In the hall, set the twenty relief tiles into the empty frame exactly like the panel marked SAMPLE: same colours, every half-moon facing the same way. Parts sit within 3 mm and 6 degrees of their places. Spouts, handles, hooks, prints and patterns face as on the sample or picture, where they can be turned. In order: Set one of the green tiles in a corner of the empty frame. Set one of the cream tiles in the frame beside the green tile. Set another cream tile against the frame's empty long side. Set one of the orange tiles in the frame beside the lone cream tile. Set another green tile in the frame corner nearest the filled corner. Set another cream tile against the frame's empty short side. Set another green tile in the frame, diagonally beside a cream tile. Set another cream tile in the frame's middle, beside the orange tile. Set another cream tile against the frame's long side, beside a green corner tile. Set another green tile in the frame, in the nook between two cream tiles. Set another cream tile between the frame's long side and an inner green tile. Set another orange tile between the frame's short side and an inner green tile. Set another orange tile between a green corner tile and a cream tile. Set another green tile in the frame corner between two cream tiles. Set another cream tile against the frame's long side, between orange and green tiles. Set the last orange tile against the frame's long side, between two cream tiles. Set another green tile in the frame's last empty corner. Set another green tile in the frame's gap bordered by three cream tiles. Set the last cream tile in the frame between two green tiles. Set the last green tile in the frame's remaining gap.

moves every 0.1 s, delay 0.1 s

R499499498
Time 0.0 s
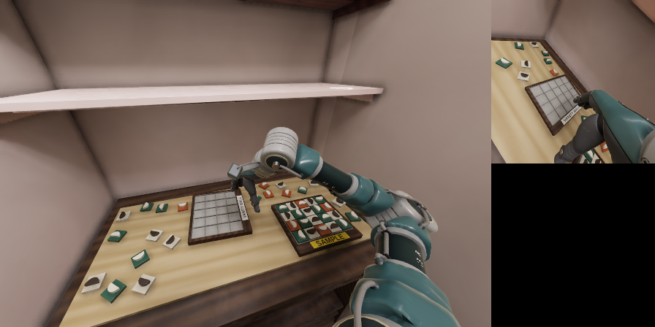C530 R500587347500600500440500580096t515488623i521606624m504606625r487607622l472604602e588577316

Rm500498500
Ri498500500m500481499r500489501l500498501
Ri496500500m500456485r500458494l502476507
Ri495500500m502445462r502437467l506446496
Rm502459456r503450448l507439468
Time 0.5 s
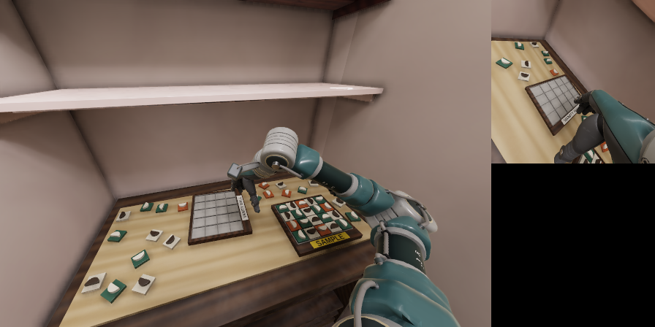C530 R500587346500600500440500580086t515488623i518605624m504572617r487577620l473589608e588577316

Ri498500500m502483469r502477457l505462455
Rl501489465
Rm500499494l500500486
Rm500500496r500500498l500501494
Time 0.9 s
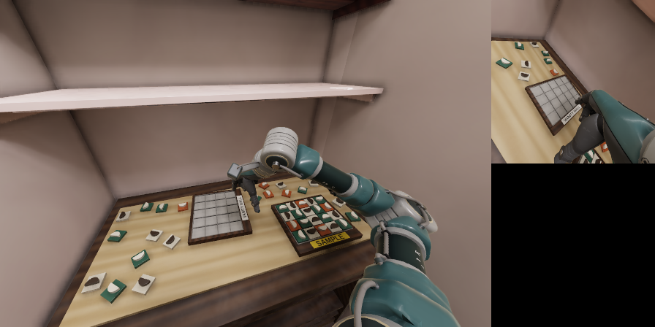C530 R500587346500600500440500580072t515488623i516605624m506544578r490539571l478538564e588577316

Rm500500497r500500498
R498501497499500501500r500500498
R495504494496500502500r500500498e505498497
R491508490493500504500e503494497
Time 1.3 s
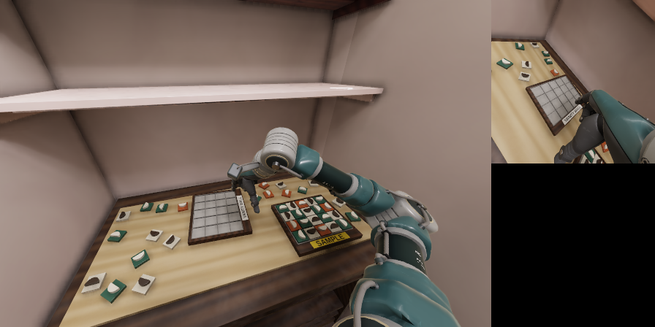C530 R500588346499600499440500580072t515488623i515605624m506544575r490539568l478539560e588577316

R487510486489501506500r500500498e504494497
R485513481486502508500r500501499e506493495
R484515478482503509500r500501499e506493495
R482515474478505510500e507492495
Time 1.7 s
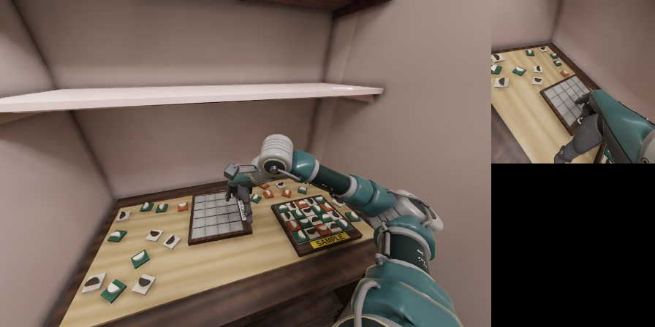C530 R494593339490598482441509580072t515488623i515606624m506544575r490540567l478539560e589576316

R480514471474508512500e508491494
R479512469471510513500e508491493
R478509469468513514500e510492492
R477505471465516515500e507491493
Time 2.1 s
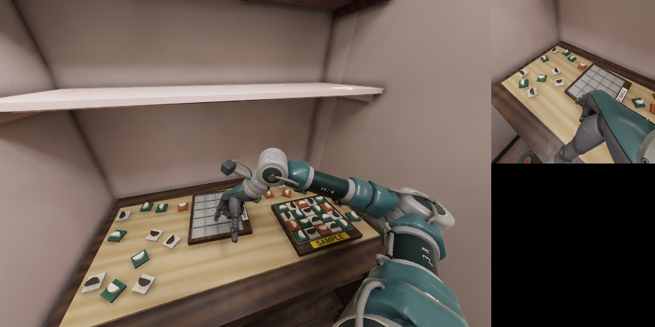C530 R485598326470580449447530579072t515488623i515606624m506544575r490540566l478539560e591573314

R476500474462519515500e508492493
R475494479460521515500e507495494
R475491486459523515500e506496495
R475488494458525515500
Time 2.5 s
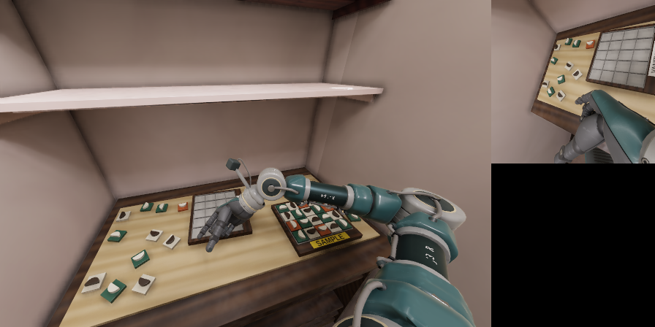C530 R474596316439535429458562566072t515488623i515606624m506544575r490540566l478539560e593571312

R477487502457527515500
R481488509456529514500
R485491517455530514500
R490495525454531513500
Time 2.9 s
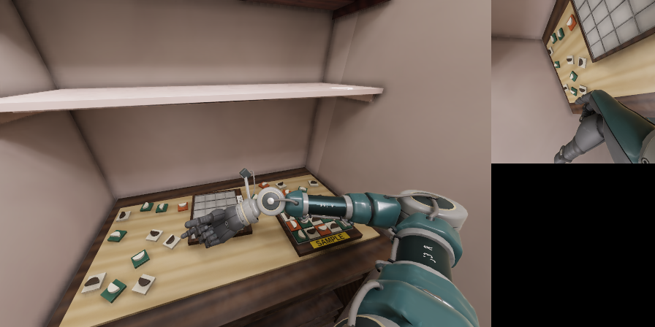C530 R464589319413480456463586534072t515488623i515605624m506544575r490540566l478539560e595571311

R494499532453532513500
R499503536452533514500
R504506538450534515500
R509509538449534517500
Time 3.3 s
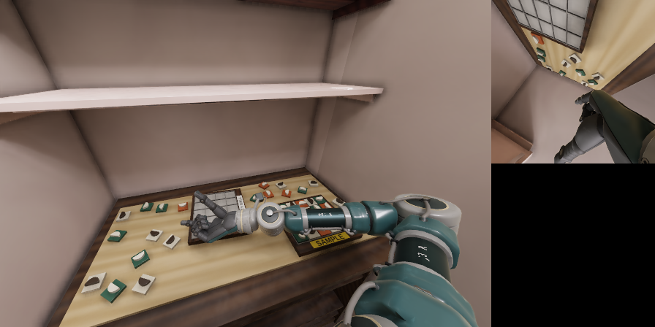C530 R464589337415454524450586491072t515488623i515606624m506544575r490540566l478539560e595573311

R513510536449534520500
R516512533448534523500
R519513527448534526500
R520515520450533528500
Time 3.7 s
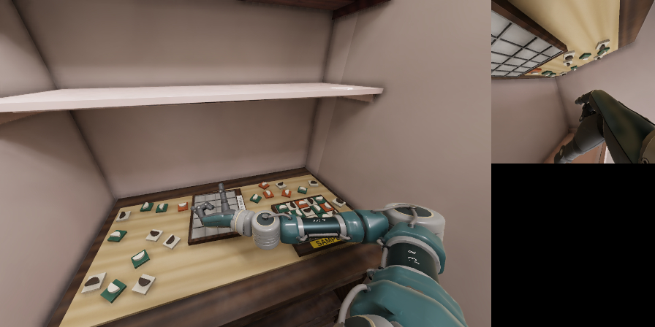C530 R471595354455477586418549470072t515488623i515606624m506544575r490540566l478539560e592581311

R521516512452533529500e492526499
R521516505454532529500e492527497
R520517498457531529500e494527495
R519518493460530527500e493525494
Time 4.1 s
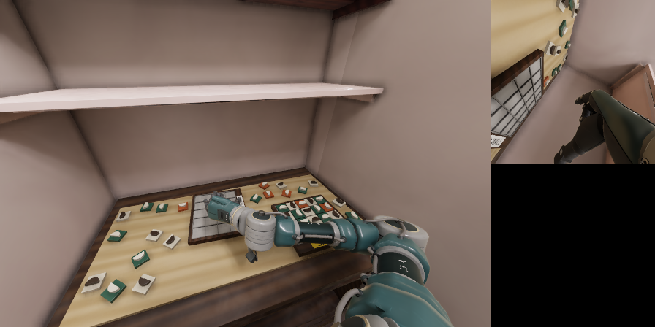C530 R482604359498535594400496499072t515488623i515606624m506544575r490540566l478539560e589591311

R518518489463529525500
R517517485466528522500
R516516482469527520500
R515515481471526517500
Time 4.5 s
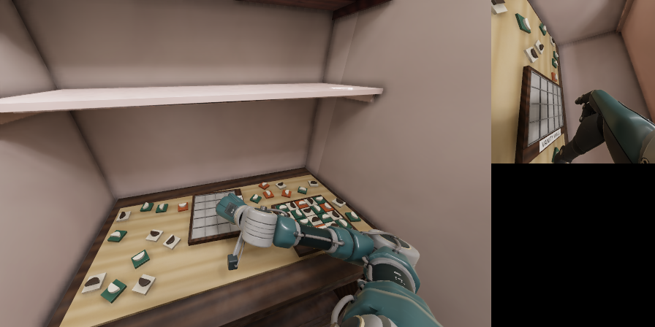C530 R490614353510579561416475548072t515488623i515606624m506544575r490540566l478539560e586601308

R514514480474524514500
R513511480477522512500
R512509481480519510500
R510507483483517508500
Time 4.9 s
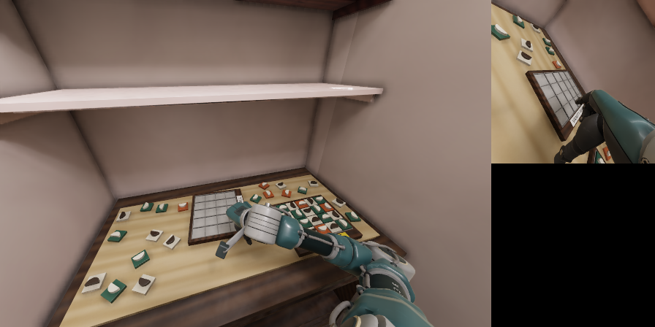C530 R496621344506597525443483580072t515488623i515606624m506544575r490540566l478539560e584609305

R509506485486515506500
R507505487488512504500
R505504489491509503500
R504502492494506502500
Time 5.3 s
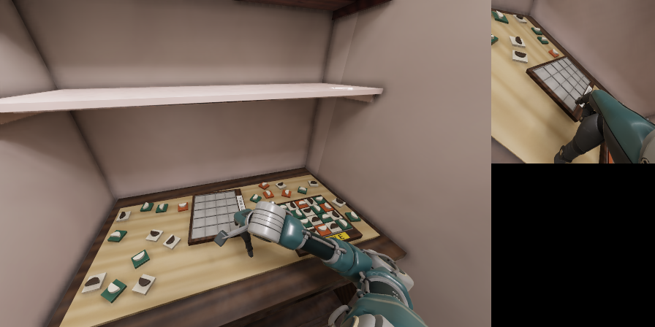C530 R500624337501600504461497592072t515488623i515606624m506544575r490540566l478539560e582614302

R502500495496504501500
hold
R499500498
hold
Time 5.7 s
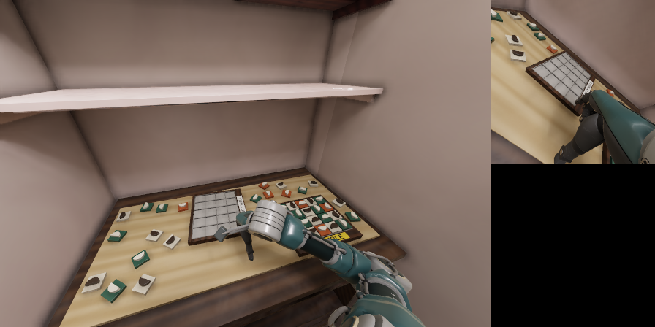C530 R501624336500600499466501594072t515488623i515606624m506544575r490540566l478539560e581615302

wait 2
R500499499
R500497499
R500493499e502492500
R499485499e502484499
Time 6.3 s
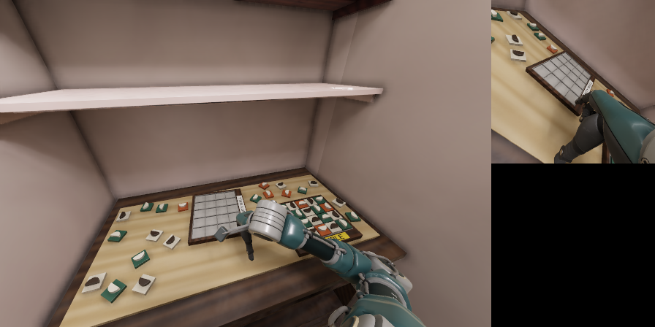C530 R501624336500600499466501594072t515488623i515606624m506544575r490540566l478539560e581615302

R499478498e502478499
R499473498e500476501
R500472498e500476502
R500475499e501478500
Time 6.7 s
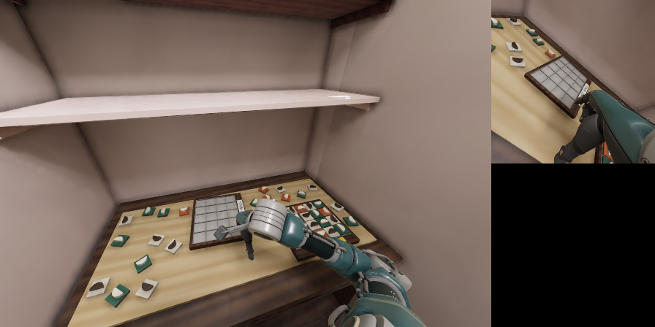C530 R501622336500600499466500594072t515488623i515606624m506544575r490540566l478539560e581615303

R499479499e502479498
R499479499e502478498
R499478498e502478498
R500478498e502478498
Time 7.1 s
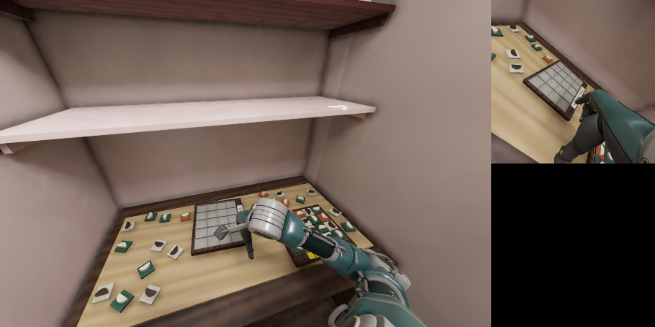C530 R501622336500600499466501594072t515488623i515606624m506544575r490540566l478539560e581615303

R500481498e503479497
R499487499e504483495
R499495499
hold
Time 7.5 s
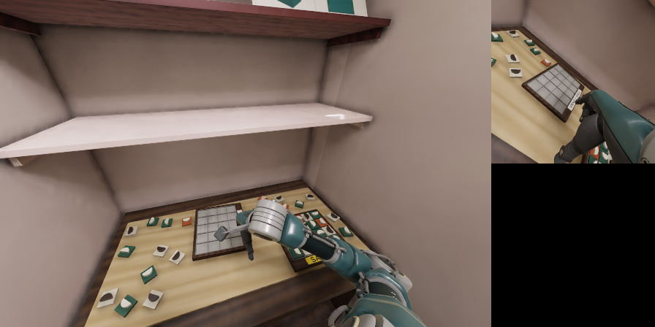C530 R501624336500600499466501594072t515488623i515606624m506544575r490540566l478539560e581615302

hold
hold
hold
R494498496t500504501i500496501
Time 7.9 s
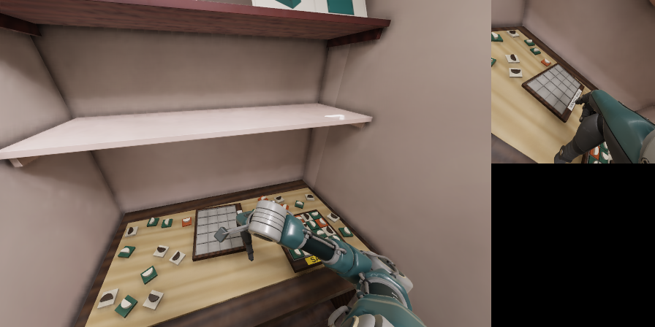C530 R501624336500600499466501594072t515488623i515606624m506544575r490540566l478539560e582615302

R487498494501498500500t500510501i500491501
R478499492501493500500t500511501i500488501
R472499491500488500500t500513500i500487500
R470499490500484500500t500512500i500487500
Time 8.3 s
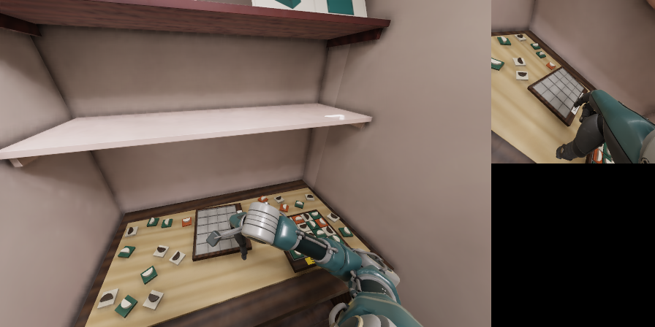C530 R494624334500600500460500592056t515498624i516594625m506544575r490540566l478539560e577616304

R470499489500481500500t500513500i500487500
R469499489500480500500t500514500i500487500
R469499489501480500500t500512500i500488500
R469499489501480501500t500510500i500490500
